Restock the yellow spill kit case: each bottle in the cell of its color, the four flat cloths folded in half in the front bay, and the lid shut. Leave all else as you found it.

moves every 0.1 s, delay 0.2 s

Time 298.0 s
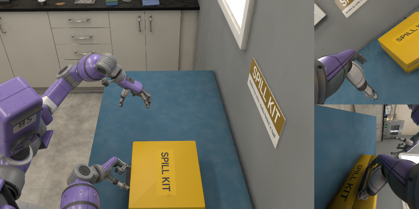C538 R477738442579562502498499600059t515497624i516597626m506545563r490543556e449703343 L480707515500600500400500498096t515511623i524395624m507394626r490460566e403697553

Rm500500505r500499504
Rm500500503r500500503
hold
hold
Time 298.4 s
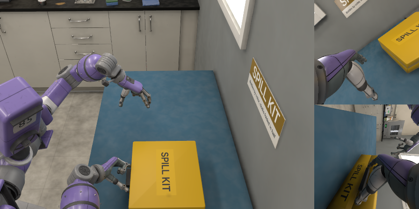C538 R477738442579562502498499600072t515487623i516605623m506543572r490540565e449703343 L480707515500600500400500498096t515512623i524394624m507394626r490460566e403697553

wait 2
Rm500500501
R498498500
R495495500499500500500
R491490500
R489487500500500502500
R489484499500500504500
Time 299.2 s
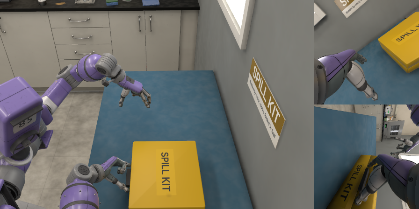C538 R476738442579562502498500600072t515487623i516605623m506543574r490540566e449702343 L480707515500600500400500498096t515512623i524394624m507394626r490460566e403697553

R490481497500500506500
R493479497499500507500
R495478497500500508500
R496477497500500509500
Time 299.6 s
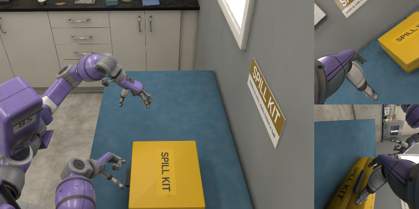C538 R471731441576565502498500600072t515487623i516605623m506543575r490540566e449697343 L480707515500600500400500498096t515512623i524394624m507394626r490460566e403697553

R497477496500500509500e492480494
R497477496500500509500e492480496
R496478496500500509500
R496478497499500509500
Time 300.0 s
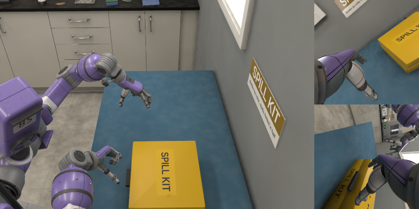C538 R469722440567574501498500600072t515487623i516605623m506543575r490540566e446688341 L480707515500600500400500498096t515512623i524394624m507394626r490460566e403697553

R496479497499500509500
R496479497500500509500
R497482497500500507500
R498486498500500505500
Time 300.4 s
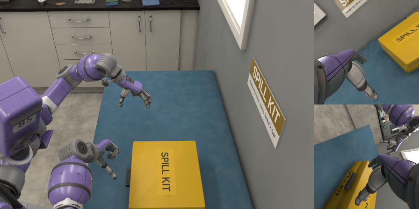C538 R467714439558582501498501600072t515487623i516605623m506543575r490540566e444682341 L480707515500600500400500498096t515512623i524394624m507394626r490460566e403697553

R499492499500500504500
hold
R500499500
hold
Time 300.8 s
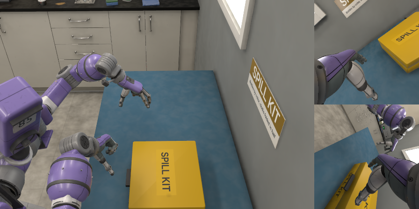C538 R466708438551586501497501600072t515487623i516605623m506543575r490540566e443680341 L480707515500600500400500498096t515512623i524394624m507394626r490460566e403697553

hold
hold
hold
hold
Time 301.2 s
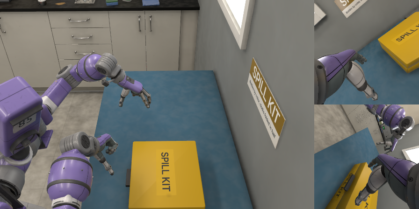C538 R466708438550587501497501600072t515487623i516605623m506543575r490540566e443680341 L480707515500600500400500498096t515512623i524394624m507394626r490460566e403697553

hold
hold
hold
hold
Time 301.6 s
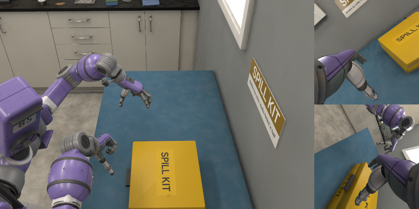C538 R466708438550587501497501600072t515487623i516605623m506543575r490540566e443680341 L480707515500600500400500498096t515512623i524394624m507394626r490460566e403697553

done
